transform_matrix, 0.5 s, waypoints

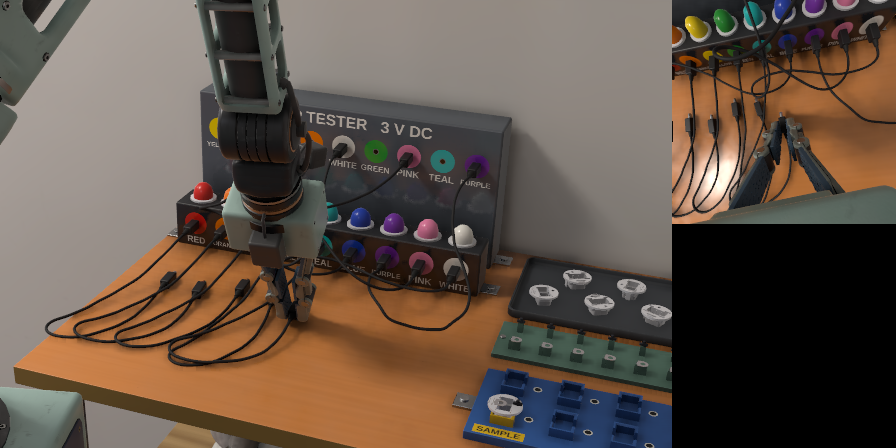R 551 -193 31, 42 -6 -90, -14 -99 1, 11. Camera -472 -319 610, 90 7 -42, 9 -100 2
matrix: 0.896 -0.138 0.422 0.551 -0.123 -0.990 -0.064 -0.193 0.427 0.005 -0.904 0.031; gripper: 0.011

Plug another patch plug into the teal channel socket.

matrix: 0.890 -0.174 0.421 0.549 -0.157 -0.985 -0.075 -0.202 0.428 0.001 -0.904 0.132; gripper: 0.000
